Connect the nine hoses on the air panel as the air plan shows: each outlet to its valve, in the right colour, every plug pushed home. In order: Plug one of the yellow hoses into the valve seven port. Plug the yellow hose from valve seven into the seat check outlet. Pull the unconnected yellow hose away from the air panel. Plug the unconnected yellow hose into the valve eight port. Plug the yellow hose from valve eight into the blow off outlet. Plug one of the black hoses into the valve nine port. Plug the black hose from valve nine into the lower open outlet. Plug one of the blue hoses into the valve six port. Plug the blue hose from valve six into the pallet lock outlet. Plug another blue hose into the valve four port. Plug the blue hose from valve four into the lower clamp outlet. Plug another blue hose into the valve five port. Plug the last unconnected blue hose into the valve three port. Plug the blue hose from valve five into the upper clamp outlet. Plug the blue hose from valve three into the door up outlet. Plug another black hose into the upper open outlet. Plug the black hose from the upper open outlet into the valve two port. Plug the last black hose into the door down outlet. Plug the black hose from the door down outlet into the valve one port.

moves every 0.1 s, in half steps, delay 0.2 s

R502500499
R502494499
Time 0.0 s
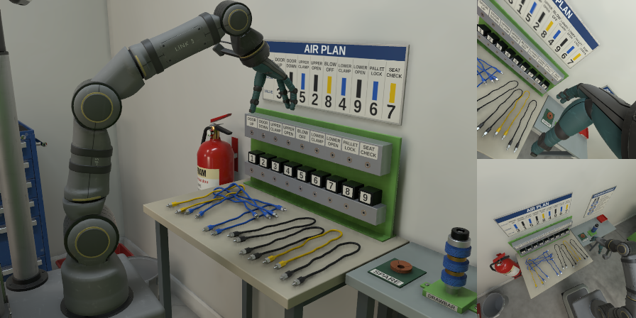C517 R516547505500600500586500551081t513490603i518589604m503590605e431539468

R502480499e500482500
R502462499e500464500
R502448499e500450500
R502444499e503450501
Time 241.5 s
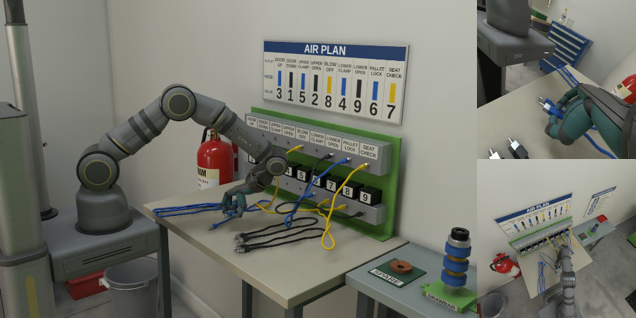C517 R492635559477594476428500569002t514528590i516547591m506538551e459551545

R532452541500568496500t503519489i504484489
R527452539500568496500t503521487i504482487
R518450533496570495500t504523485i505481485
R511448526493572494500t503520487i504482487
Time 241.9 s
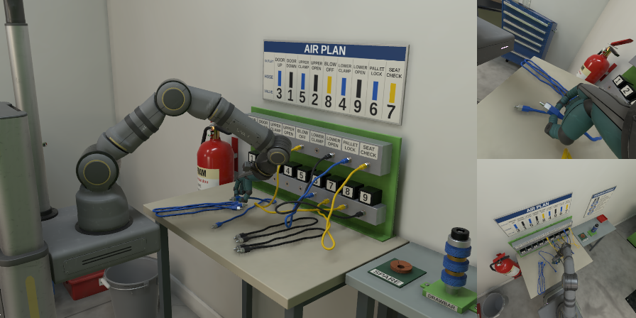C517 R498627567471595487463501593002t515528590i516547591m506538552e456547542

R505444522489572494500t503516491i503485491
R501442519489572494500t502512494i502489494m500500499
R499444518488572496500t502513493i502488493
R498446516487572499500t503516491i503486491
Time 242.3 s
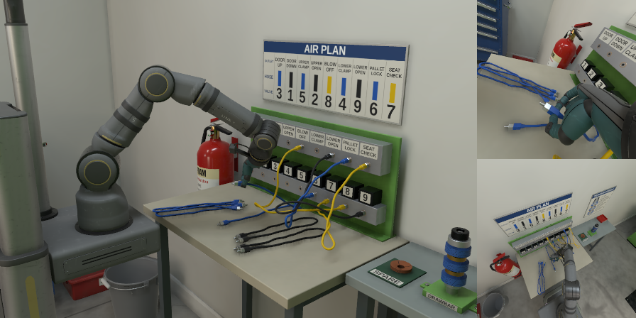C517 R500617573471596496507507600002t515528590i516548591m506538552e447538541

R499452518489572500500t503518489i502483489m500500501
R500460520492574501500t504520487i504482487
R503476523496574502500t504522485i505480485
R507492527503576501500t504523484i505479484
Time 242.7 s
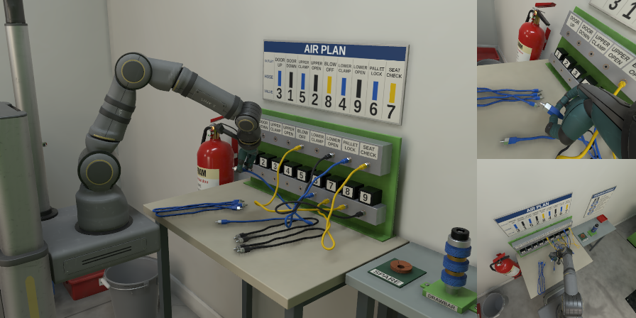C517 R500608576471596502551513585002t515528590i516547591m506538552e433530541

R509506531506578498500
R509516533509578496500
R509522533510576494500
R511526532510574492500
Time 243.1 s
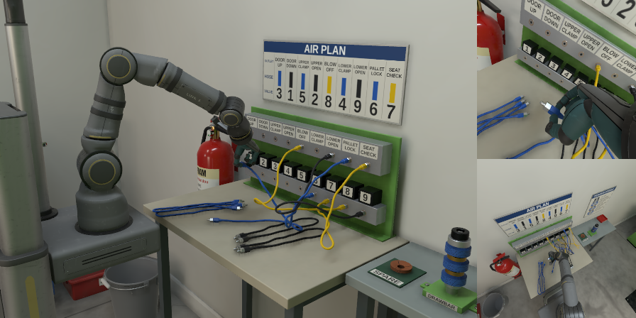C517 R501607581475595517585513552001t515529589i516547591m506538553e424527540

R511524530507570491500
R508522529507562491500
R507518527507556491500e491502534
R506518526505554491500
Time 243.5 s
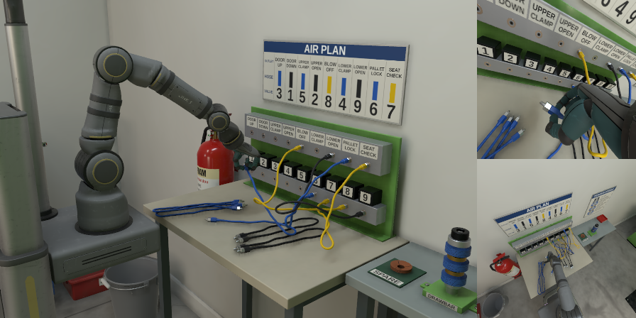C517 R503611587490595530599507509001t515529589i515547591m506538553e420526540

R510520528505558491500
R514520529504562488500
R523524529500564485500
R529528529499566481500
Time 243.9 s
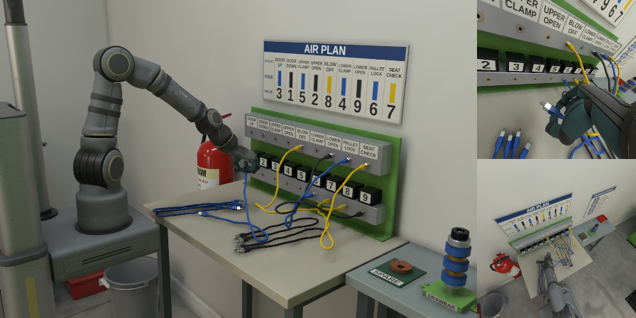C517 R505615593506594534597503476001t515529589i515548591m506538553e419527548

R542538528493562479500
R554546525490556476500
R566554522484548476500
R571558520482544477500
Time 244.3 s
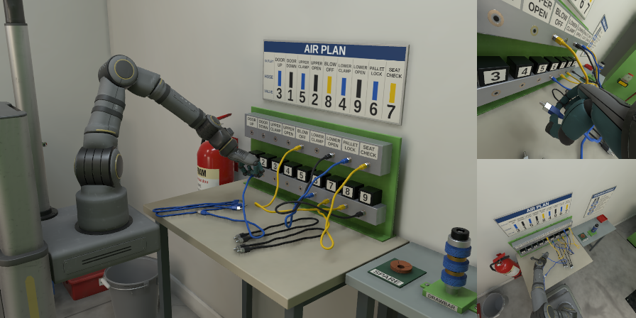C517 R511620598528592526580492441001t515529589i515548591m506538553e415536569

R566556518483538481500
R554548514485532485500
R543534515490520491500
R535520516
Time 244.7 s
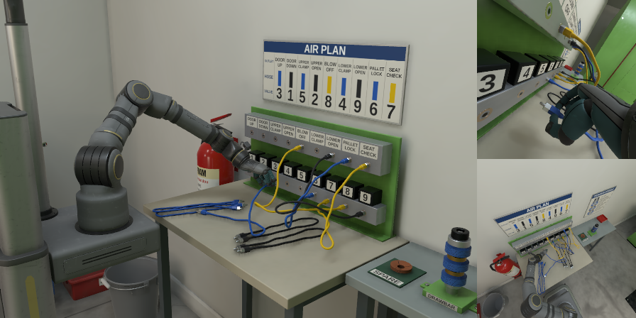C517 R524630601545589506560475424001t515529589i515548591m506538553e421555588

R524508511
R511500506502500499500t504521486i505480484
Rt504518489i504483487m500500499
R500498500t503514492i503486491m500501498
